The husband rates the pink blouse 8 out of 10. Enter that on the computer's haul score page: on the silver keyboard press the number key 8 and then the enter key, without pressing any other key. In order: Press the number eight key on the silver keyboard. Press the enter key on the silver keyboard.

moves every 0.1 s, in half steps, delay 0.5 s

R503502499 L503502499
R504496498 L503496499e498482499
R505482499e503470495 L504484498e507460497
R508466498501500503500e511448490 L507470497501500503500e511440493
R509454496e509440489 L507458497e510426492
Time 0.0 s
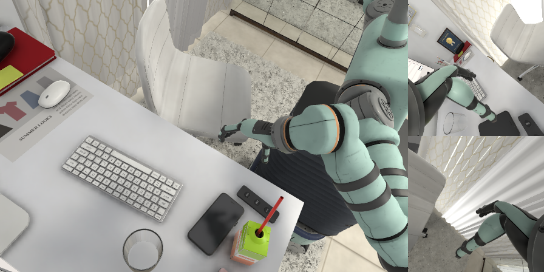C556 R588616534500600500413500550081t513490603i518589604m503590605e671612531 L546632328500600500587500450081t513510603i518411604m503411605e615624274

R507448497e500440488 L505452499e502422492
R501454498e494448490 L503456499e495432492
R499464502e498450492 L497462501e495438492
R499466502e501452491 L497464501e495442492
R503466499e499452490 L503464499e495446492
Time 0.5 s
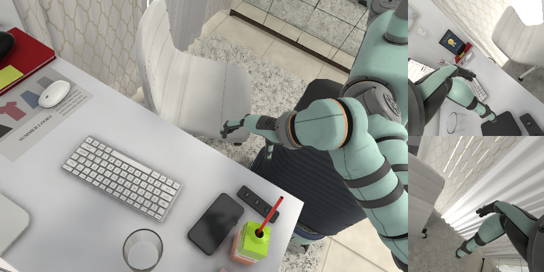C556 R589608534499600500413499550081t513490603i518589604m503590605e674603530 L547624328499600500587501450081t513510603i518411604m503411605e618614273

R503462499e499450490 L503460499e495444492
R503464499e499450490 L503462499e494444494
R502464501e496454491 L502464501e493448496
R500468500e495458492 L500468500e491454495
R499468502e496456491 L500466500e491452495
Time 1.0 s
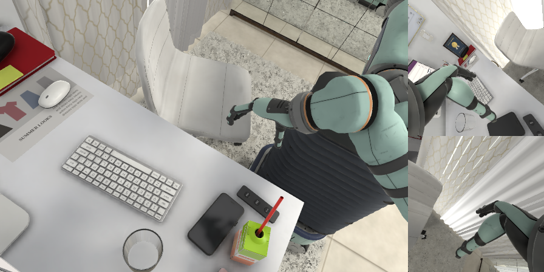C556 R589596534499600500413499550081t513490603i518589604m503590605e675589527 L546613328499600500587501450081t513510603i518411604m503411605e619598271

R501468503e499450490 L499466502500500500500e491448495
R500478500500500500500e501454491 L502474501e493452496
R500490500e497470493 L502486501e491470499
L500498500498500499500
hold
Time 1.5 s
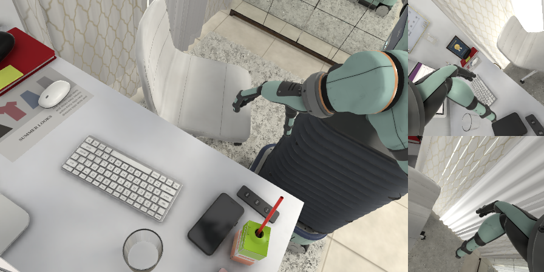C556 R588587534499600500413499550081t513490603i518589604m503590605e675579525 L546603328499600500587501450081t513510603i518411604m503411605e618588269

R500502500500500500500 L499500502
hold
R505498499
Lt502499500i500499500
Lt523485502i501495498m500495499
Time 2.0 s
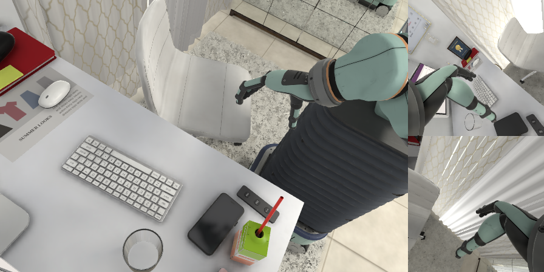C556 R588583534500600500413500550081t513490603i518589604m503590605e676571524 L546598328500600500587500450081t513510603i518411604m503411605e617579268

Lt545460494i502481490m500484497
Lt547436477i504473482m500474491
Lt520425463i504477482m500470484
Lt490439465m500478485
Lm500489491
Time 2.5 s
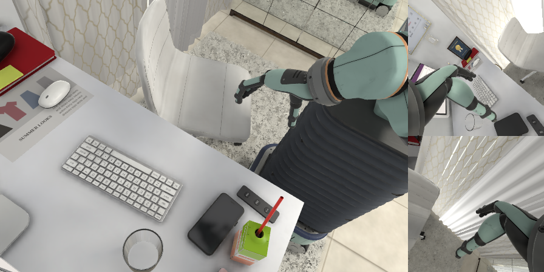C556 R588582534500600500413500550081t513490603i518589604m503590605e676571524 L546598328500600500587500450081t519507604i518410604m503409605e617579268

Lt491489493i500499499m500496496
Lt496501502i495513510m500512509
Lt495513509i492539521m500549518
Lt486525510i493562518m501581497
Lt477534503i498560506m502572468
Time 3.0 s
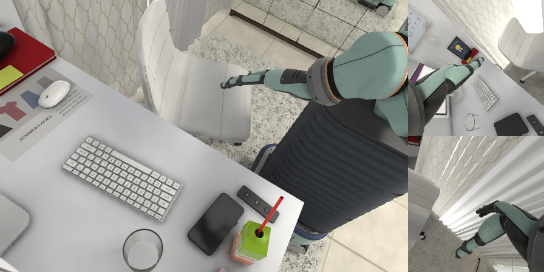C556 R588583534500600500413500550081t513490603i518589604m503590605e676571524 L546598328500600500587500450031t558422568i522384586m503374589e617579268

Lt475533495i500537498m501539458
hold
Lt490512498i500505498
Lt495505498i500504499
hold
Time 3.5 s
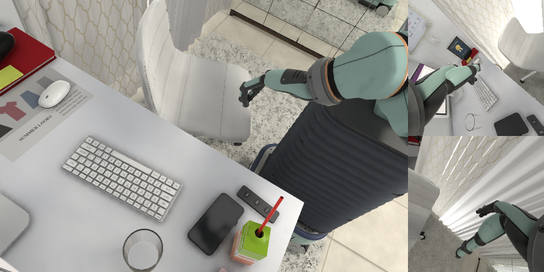C556 R588583534500600500413500550081t513490603i518589604m503590605e676571524 L546598328500600500587500450000t537438574i514443608m504453589e617579268

L498504499503498499500t498502498
L490510497504494500500t499501499i500501500e493506500
L481516496507490500500i500499500e485514502
L473524495509484496500i500499500e483514501
L464534495511480497500e475516506
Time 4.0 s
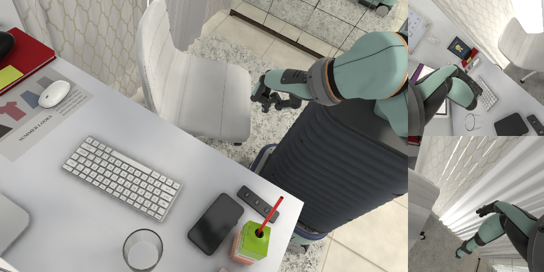C556 R588583534500600500413500550081t513490603i518589604m503590605e676571524 L546598328500600500587500450000t519462569i514460605m505463563e617579268

L455542494513476498500e473522507
L448548497514474497500i500499501e467526508
L443556498514472497500e464532509
L438566498514470497500e460532513
Re495496501 L434574500513468498500e458530517
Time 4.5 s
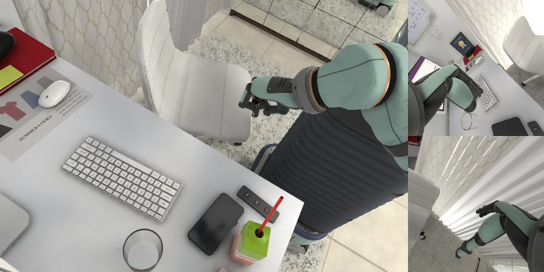C556 R588583534500600500413500550081t513490603i518589604m503590605e676571524 L539603327502600507592501461000t518463568i515462604m505463562e613583269

Re493498500 L432582504510468499500e453532521
L432584508507468500500
L433586511503470502500e449528528
L436586513500472504500
L440584515498474508500e445520534
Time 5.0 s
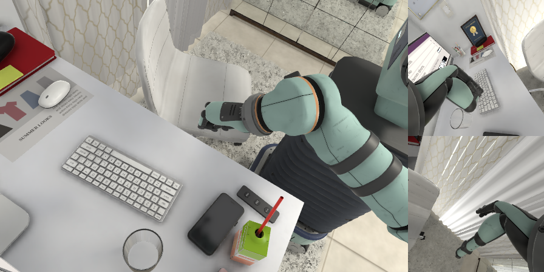C556 R588583534500600500413500550081t513490603i518589604m503590605e676571524 L524618327503598520599500484000t518463568i515461604m505463562e606590271

L443580510496478511500e447512534
L442572507492482514500e449506535
L445562507491486515500e452496534
L450552503490490517500e454490533
L453540497486494520500e457486533
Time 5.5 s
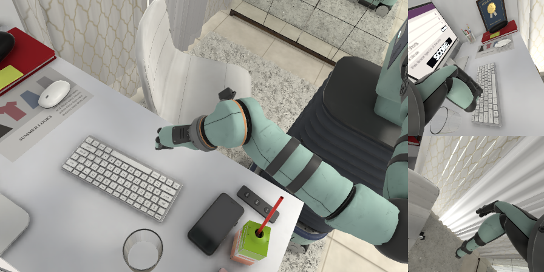C556 R588582534500600500413500550081t513490603i518589604m503590605e676570523 L503643330496597523599501514000t518463568i515460604m505463562e589599279

L454528491486496520500e460480532
L458520489486500520500e466480529
L462512486486502520500e470480526
L464506486487504518500e475478522
L468500483488504516500e480478518
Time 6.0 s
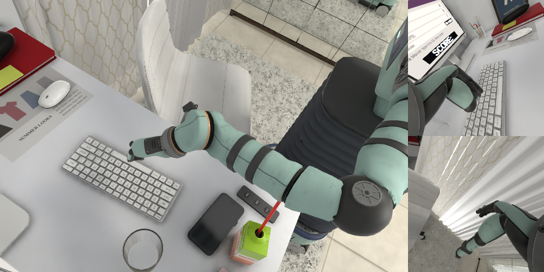C556 R588583534500600500413500550081t513490603i518589604m503590605e676570524 L488659331481597512596516525000t518463568i515460604m505463562e576600289

L474496482487504513500e484478516
L479492485489506510500e485478514
L483492485492504509500e488480512
L487494487493502508500e492484509
L492496490495502504500e494488506
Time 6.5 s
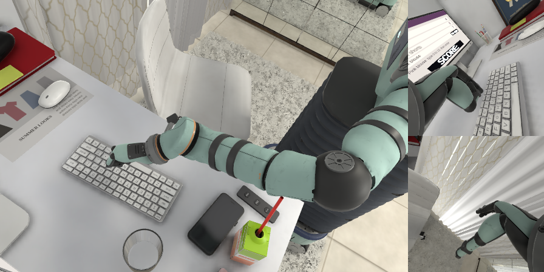C556 R588583534500600500413500550081t513490603i518589604m503590605e676570524 L476662326465594500592534520000t518463568i515460604m505463562e569596296

L498498496e495490504
hold
hold
L503502499
hold
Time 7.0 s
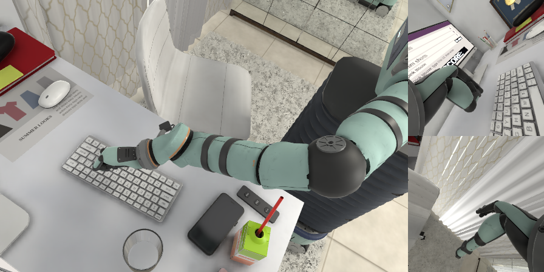C556 R588582534500600500413500550081t513490603i518589604m503590605e677570524 L471660322459591494590542513000t518463568i515460604m505463562e566592298

hold
hold
hold
L504502500
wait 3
L504530498
L504556498
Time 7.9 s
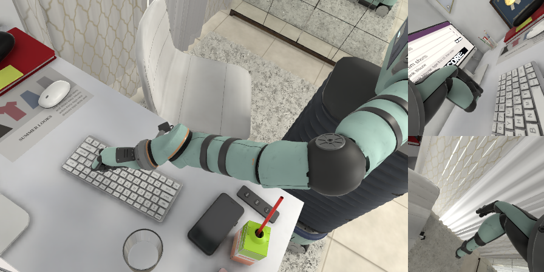C556 R588582534500600500413500550081t513490603i518589604m503590605e677570524 L471660322459591494590542513000t518463568i515460604m505463562e566592299

L504554498
L503542499
L503534499
L503530499
L501522498499500502500
L502516501
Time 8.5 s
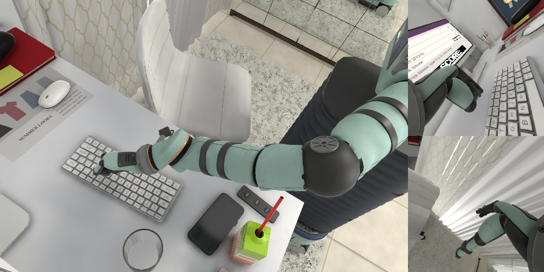C556 R588582534500600500413500550081t513490603i518589604m503590605e677570524 L471666322459591494590542513000t518463568i515460604m505463562e565596300

L503510499
L503504499i500501500
L503490499
L499476502i500501500
L491466511i500499500
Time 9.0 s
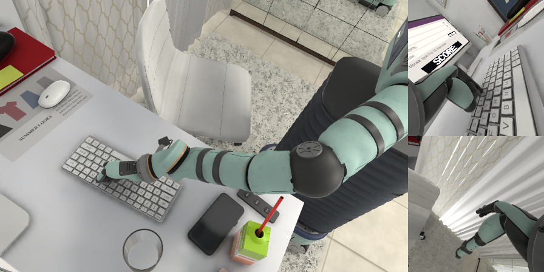C556 R588582534500600500413500550081t513490603i518589604m503590605e677570524 L471676322458591494590542513000t518463568i515460604m505463562e565604302

L482462522
L466464538e475480530
L453472551
L447488557i499500500
L449502558
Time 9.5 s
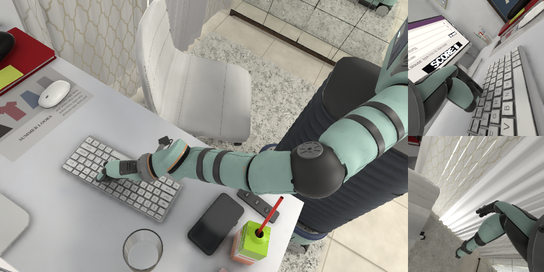C556 R588582534500600500413500550081t513490603i518589604m503590605e677570524 L471673322458591494590542513000t518463568i515461604m505463562e565601302

L457514549i500499500
L470520535i500498501
L484514519i500499500
L497506505
hold
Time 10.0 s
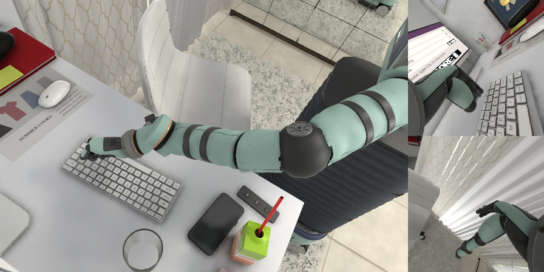C556 R588582534500600500413500550081t513490603i518589604m503590605e676570524 L460666333458591494590542513000t518463568i515462604m505463562e559601311

hold
L502514501
L502526501
L502526501
L502522501
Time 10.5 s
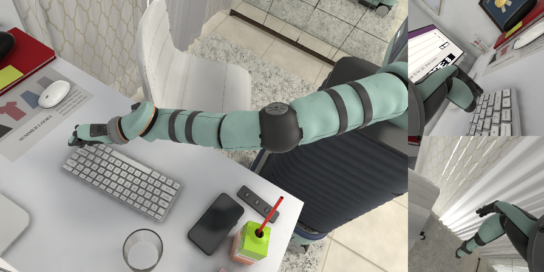C556 R588582534500600500413500550081t513490603i518589604m503590605e677570524 L453669341458591494590542513000t518463568i515462604m505463562e555607324

L503520499
L503518499
hold
hold
L501490498
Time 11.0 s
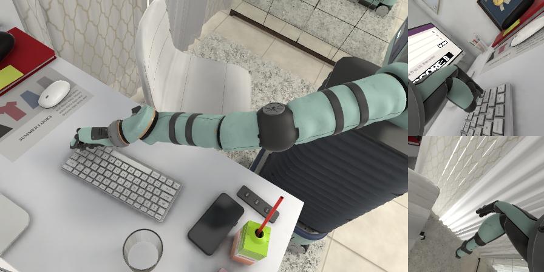C556 R588583534500600500413500550081t513490603i518589604m503590605e677570524 L453673341458591494590542513000t518463568i515462604m505463562e555611327

L503474499
L509454501e495450462
L516436500
L531422500
L547414500
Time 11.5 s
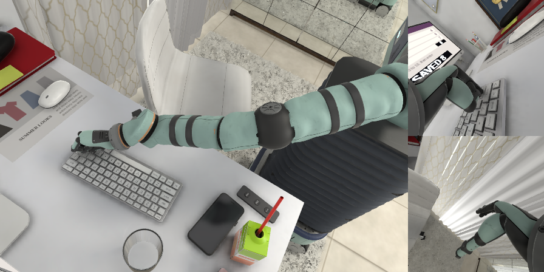C556 R588582534500600500413500550081t513490603i518589604m503590605e677570524 L453676341458591494590542513000t518463568i515462604m505463562e555612328

L562414502
L571424503
L571440503
L562456502e523448465
L537476501
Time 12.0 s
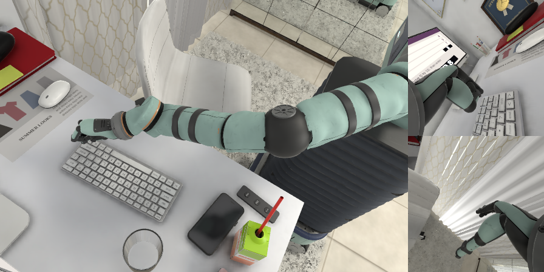C556 R588582534500600500413500550081t513490603i518589604m503590605e677570524 L456662342458590494589543513000t518463568i515462604m505463562e556601317

hold
L503502499
hold
Li499497501
Lt500498504i499490503m500500503
